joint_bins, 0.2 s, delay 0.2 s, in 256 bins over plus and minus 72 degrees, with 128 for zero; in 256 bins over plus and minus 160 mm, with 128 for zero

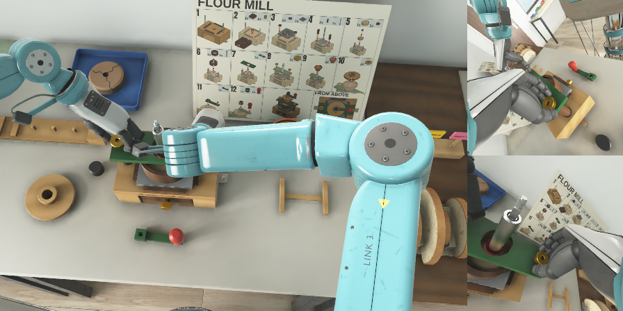R joints 97 18 -110 106 52 -82 111, 479 -60 170, 0 -1 -100, 97 -25 0, 31, tips 15 23 125, 24 69 125, 6 69 125. L joints 87 35 -95 79 121 -64 -70, 479 120 171, 0 0 -100, 24 97 1, 31, tips 16 -23 124, 24 -69 125, 6 -70 125. Torso joints 408. Base. Camera 119 -123 918, 42 1 -91, 6 -100 2

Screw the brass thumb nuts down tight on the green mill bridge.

130 133 125 127 131 148 102 113 128 128 128 128 128 128 128 128 128 136 131 116 140 106 143 171 114 128 127 128 128 128 128 128 128 128 129 128 128 128
